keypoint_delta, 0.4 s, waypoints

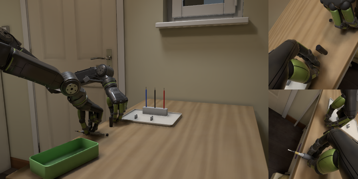R -178 303 859, -1 100 0, 50 0 87, 6, tips 12 34 124, 21 54 125, 4 55 124, -11 43 56, -22 42 51. L -88 296 986, 0 100 -1, -58 1 81, 2, tips 14 -37 124, 24 -53 126, 6 -55 126, -10 -42 59, -22 -41 53. Base. Camera 317, 0 17 99, 100 2 0

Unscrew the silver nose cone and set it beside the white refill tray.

R499511499502500504496500495t507532486i499485494m501488495r500500500l500500500 L501503501503499496497499503t500495499i500502499m500503498r500500499l501500500
